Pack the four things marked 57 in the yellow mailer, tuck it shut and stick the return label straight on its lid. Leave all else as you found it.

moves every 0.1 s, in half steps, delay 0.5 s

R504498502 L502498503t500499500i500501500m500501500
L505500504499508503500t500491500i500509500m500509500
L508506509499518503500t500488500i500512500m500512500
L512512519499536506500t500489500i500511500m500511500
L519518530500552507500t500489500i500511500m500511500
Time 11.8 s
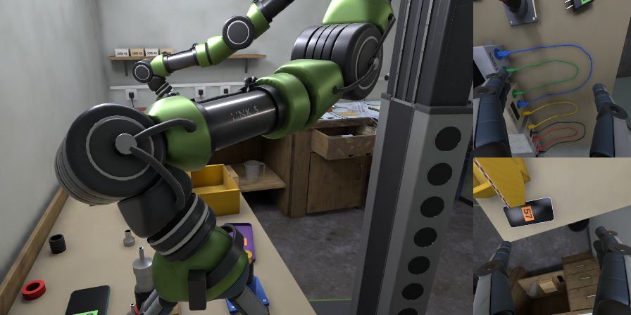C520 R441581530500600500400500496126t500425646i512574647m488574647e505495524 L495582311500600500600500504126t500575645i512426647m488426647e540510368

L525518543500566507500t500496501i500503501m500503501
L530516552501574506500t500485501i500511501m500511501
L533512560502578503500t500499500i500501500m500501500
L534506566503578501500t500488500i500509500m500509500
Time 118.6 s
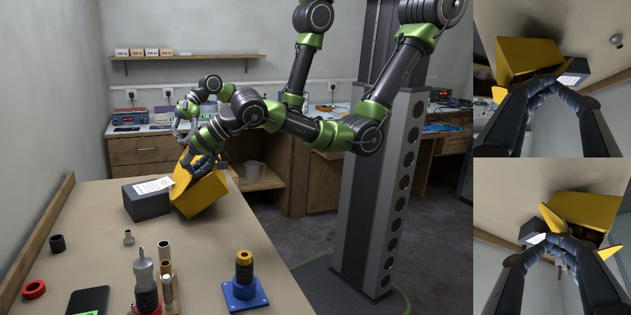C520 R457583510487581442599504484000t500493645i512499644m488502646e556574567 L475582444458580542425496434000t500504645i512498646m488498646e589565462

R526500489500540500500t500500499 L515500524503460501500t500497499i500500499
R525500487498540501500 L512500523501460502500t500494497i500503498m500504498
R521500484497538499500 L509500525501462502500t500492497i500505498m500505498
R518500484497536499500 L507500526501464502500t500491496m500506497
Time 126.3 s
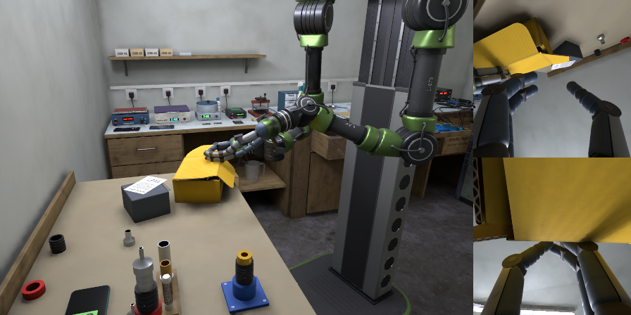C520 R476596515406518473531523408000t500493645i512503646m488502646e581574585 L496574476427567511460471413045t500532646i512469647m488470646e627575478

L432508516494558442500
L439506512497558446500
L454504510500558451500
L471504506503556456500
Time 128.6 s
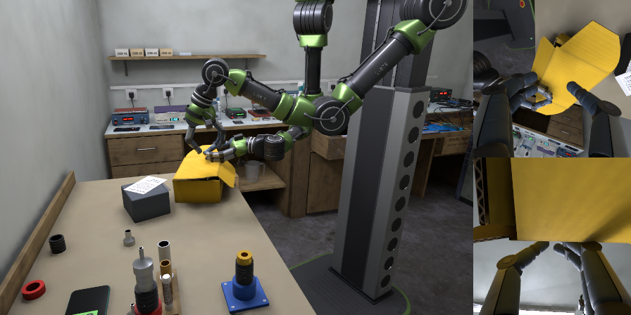C520 R476596515406518473531523408013t500481646i512510645m488514647e581574585 L480579485515595528407524471045t500532646i512469647m488470646e568553476

Ri500512502
Rt500501500
hold
R512504497
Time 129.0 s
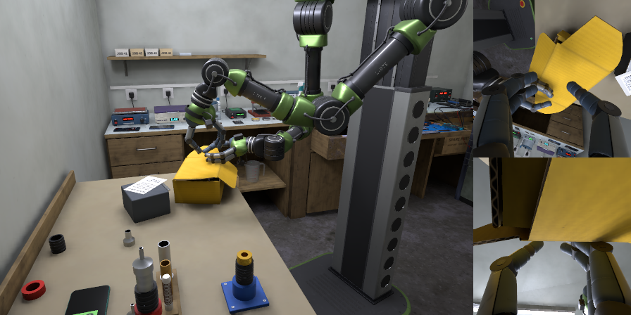C520 R476596515406518472531523408025t500478646i512520646m488520647e581574585 L480579485515595528407524471045t500532646i512469647m488470646e568553476

R527502502504498500500i500511502
R551498506
R573494511506496501500i500508501
R590490524507496500500i500505500
R595486542508494502500i500501500
R591484559510492501500i500499500
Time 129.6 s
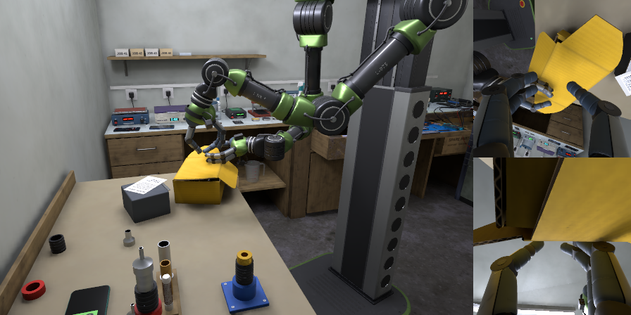C520 R478596515406518472532524408026t500478646i512524647m488520647e581574586 L480579485515595528407524471045t500532646i512469647m488470646e568553476

R581486569510490501500i500497500
R566488567510492501500i500496500
R550492554507494500500i500495499
R532494536506496501500i500495499
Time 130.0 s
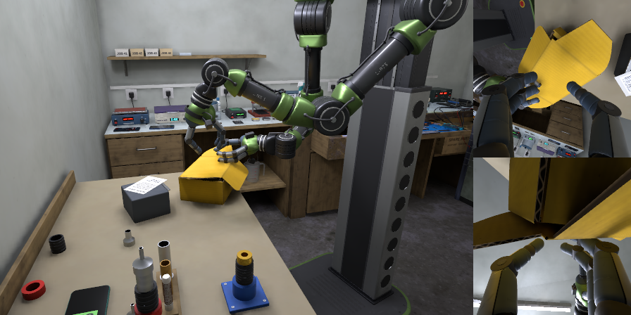C520 R492594520406519471534527410028t500479646i512528648m488520647e583572596 L480579485515595528407524471045t500532646i512469647m488470646e568553476

hold
hold
R504498500
Ri500499500
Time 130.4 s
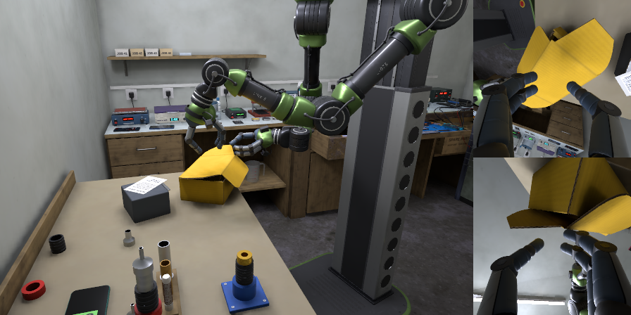C520 R502592529408520468537531412027t500479646i512524647m488520647e584566612 L480579485515595528407524471045t500532646i512469647m488470646e568553476

hold
R497496499497502495500 L504500500500500504500
R487492501495506484500 L509504499500500512500
R467482504488514470500 L513510499498500523500
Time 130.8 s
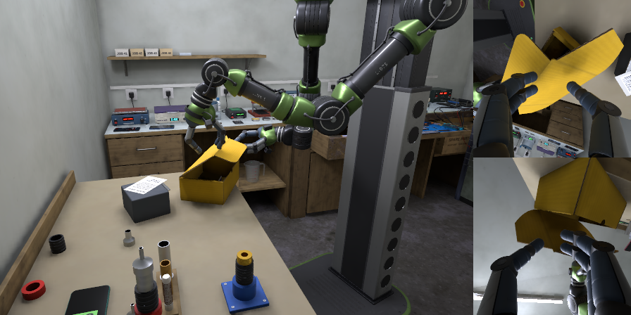C520 R504592532408520467538532413025t500479646i512521647m488520647e584564615 L480579485515595528407524471045t500532646i512469647m488470646e568553476

R448470507479522454500 L516516499498500534500
R429458507469528446500 L519520500497500544500
R414452507461530442500 L520522502496500550500
R400454506457532442500 L520522502495500553500
R390460505452532443500 L517524501495500553500
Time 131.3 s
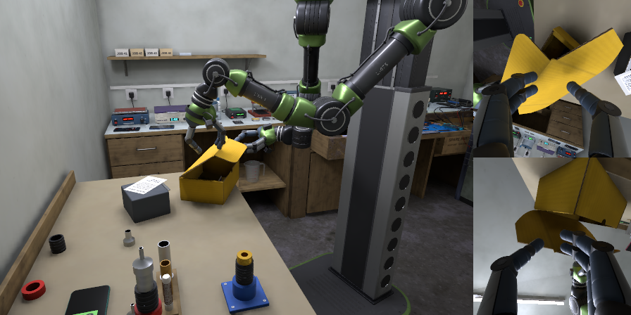C520 R502591532409527469538527411025t500479646i512521647m488520647e586565614 L480580485510595528406518471045t500532646i512469647m488470646e571555476

R384472500452528443500 L514524500495500553500
R383480491451520444500 L513526501495500553500
R388488476448510443500 L511526503496500554500
R400492461446500444500 L511526503496500554500
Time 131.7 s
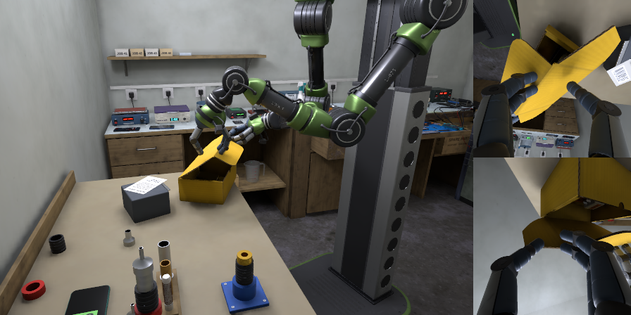C520 R490586533415547476528501404024t500479646i512520647m488520647e592570597 L482583485488596526404496471045t500532646i512469646m488470646e587565477

R414496443444492448500 L513526501496500550500
R428500427442486449500 L514526503497500544500
R438508412440486450500 L515528502498500530500
R446512402441486447500 L518528503500500512500i500501500
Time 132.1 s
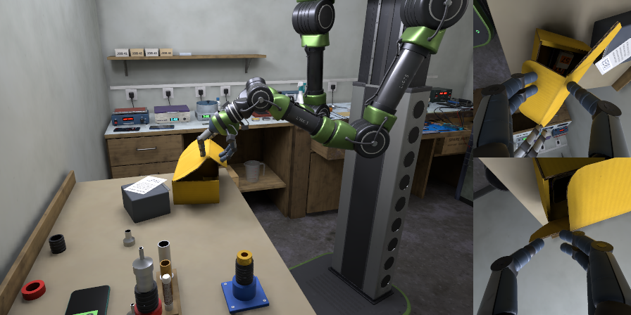C520 R471582533431566471508467406024t500479646i512520646m488520647e573575573 L483587485459588523410466472045t500532646i512469646m488470646e606572478

R452518398443490443500 L520522502502500492500
R457522397446496440500 L517514501504500472500
R460524402451502436500 L514508500503500460500
R466524408460506436500 L513508501505500452500
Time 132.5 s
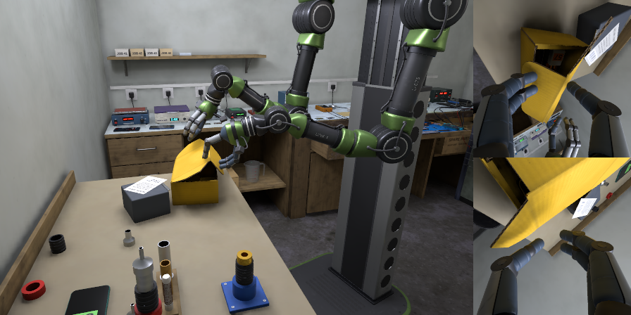C520 R455582520457570442495434425024t500479646i512520647m488520647e550572565 L485592485435573521424440473045t500532646i512469647m488470646e620575478

R473520423468506442500 L514510500504500453500t500498500
R483514442480506453500 L513512501504500457500
R491508463487506468500 L513518501503500467500
L512524500502500477500t500497499
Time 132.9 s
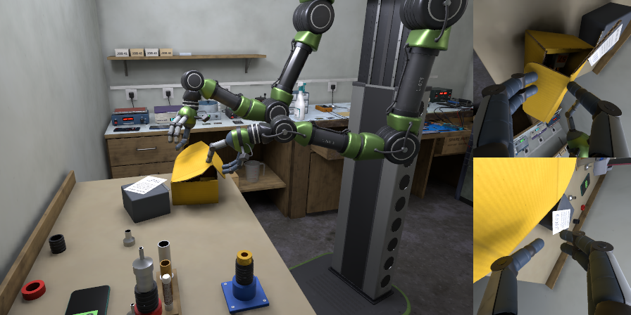C520 R448585505479559422475420446024t500479646i512520647m488520647e531565561 L487595486441577522420447472046t500533646i512470647m488470646e619575478

L512528500502500485500t500496499
L509530499500500488500
L509526499t500495499
L507522500
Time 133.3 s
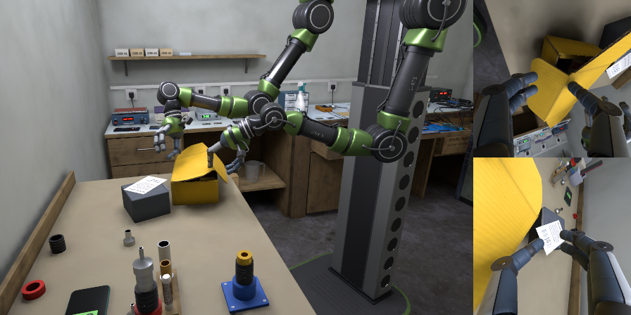C520 R442588492495548412446425462024t500479646i512520647m488520647e519557558 L490598486464590524408472471047t500534646i512470647m488470646e610573478

Lt500493499
L506516499501500494500
Lt500492500
Lt500491500
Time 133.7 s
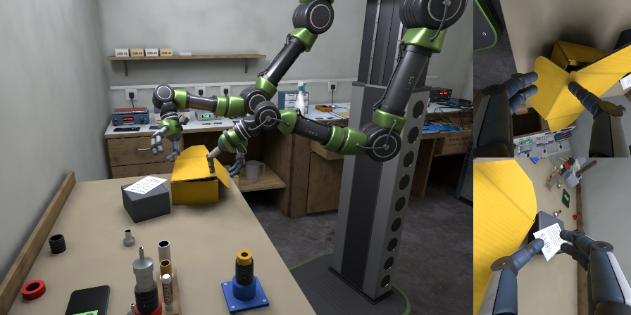C520 R443588491495547412444426464024t500479646i512520647m488520647e518556557 L491601486470592525407478471048t500535645i512470647m488470646e608573478

hold
Lt500491500
R506496501501498506500t500492500i500508500m500508500 Lt500498500
R508492505505494516500 Lt500495499i500503499m500503499
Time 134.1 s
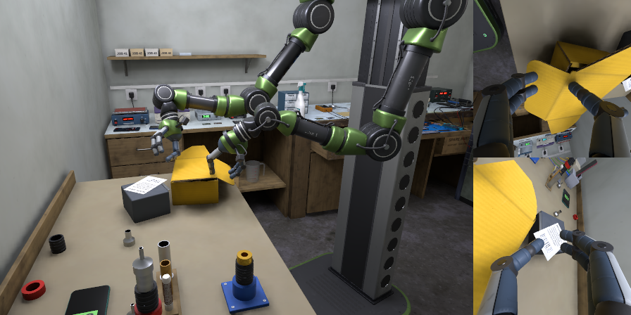C520 R443588491495547412444426464024t500479646i512520647m488520647e518556557 L491601486470592525407478471048t500534645i512470647m488470646e608573478

R514484515511488533500 Lt500491498i500507499m500507499
R520476525516482549500 Lt500485497i500510498m500510498
R527470535522476562500
R534466543528472567500 Lt500485497i500506499m500506499
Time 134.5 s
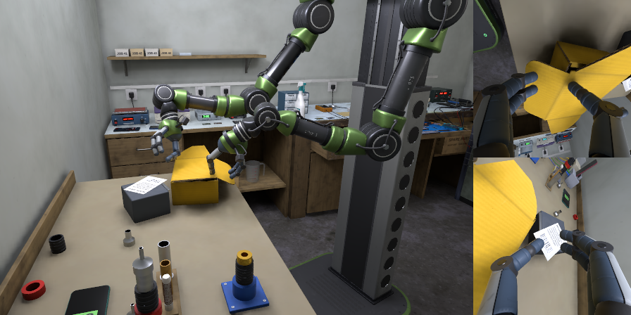C520 R443588491495547412445425463028t500477646i512522647m488522647e519557557 L491601486470592525407478471047t500534646i512470647m488470646e608573478

R536466550534472569500 L510514501t500485497
R541466557537472567500 Lt500497501i500492502m500492502
R543470561540472564500 Lt500498502
R544472562544470562500 Lt500497502
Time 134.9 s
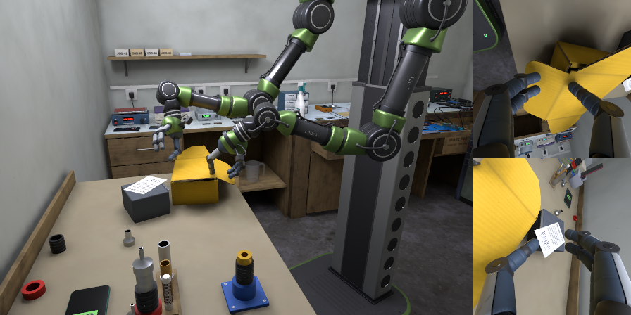C520 R445586494492551415463419455040t500471646i512528647m488528647e525561558 L490601486470592525407478472039t500533645i512477645m488477645e608573478

R545474561549470559500 Lt500494501
R547474560551470558500
R551474558551470555500 L504508500t500492500
R553470554553468554500 L503496501t500491499
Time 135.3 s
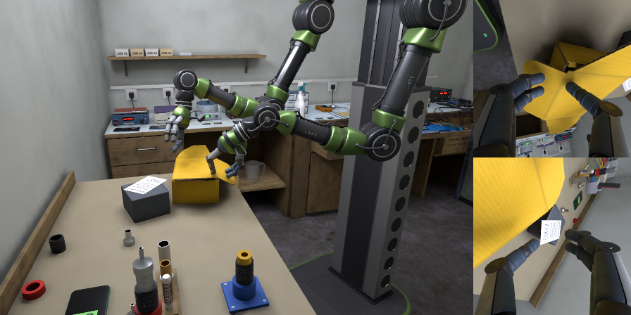C520 R451580505481564425509425434040t500471646i512528647m488528647e537568560 L491601486471592525407478471041t500533645i512475646m488475646e608573478

R553468554553468554500 L500480500
R553468554555470553500 L498466501t500490499
R548472555555472553500 L497454499t500494499
R542478556558472551500 L496450500
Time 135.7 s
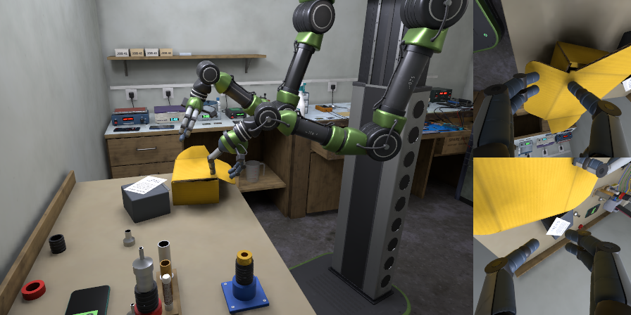C520 R458576514470574439540452422040t500471646i512528647m488528647e551572563 L491601486470592525407478471044t500533646i512472646m488472646e608573478

R534486554559474548500 L492448498t500499499
R527498551560474547500 L485446498t500501500
R524512542560472543500 L481440496t500502500
R522526531560470540500 L479438492t500503500
